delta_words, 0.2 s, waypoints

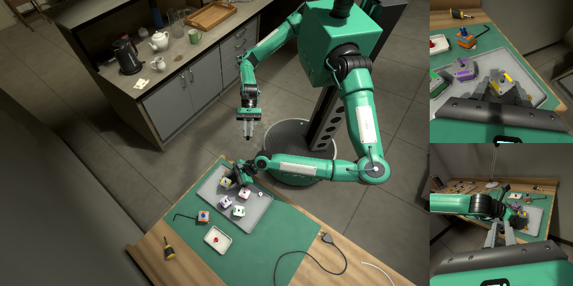R 74 751 565, -10 38 -92, -99 0 11, 15. L -33 896 404, -76 62 -17, -21 0 98, 54. Camera 1735, -8 81 57, 100 10 0

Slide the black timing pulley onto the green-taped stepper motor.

R near 1 tipaway 0 close 15 L right 1 down 2 tipaway 0 open 14
